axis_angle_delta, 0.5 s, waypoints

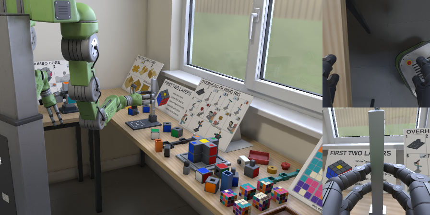R 680 -87 167, 96 -28 2, -28 -96 0, 13, tips 19 -12 146, 18 17 146, -18 17 146, -18 -13 145. L 314 306 44, 29 -7 -96, -49 -87 -8, 126, tips 18 74 147, 18 -74 147, -18 -74 147, -18 74 147. Base. Camera -747 -1162 680, 78 55 -31, 58 -81 3

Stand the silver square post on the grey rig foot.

right position: 0.0 0.1 -2.8; rotation: -0.02 0.03 -1.00 2.0; gripper: 0.0; thumb: 0.0 3.0 -1.7; index: 0.0 -4.5 -3.1; middle: 0.0 -4.4 -3.0; ring: 0.0 3.8 -2.4
left position: 0.0 0.0 0.0; rotation: 0.18 -0.98 -0.07 0.1
base: 0.0 0.0 0.0
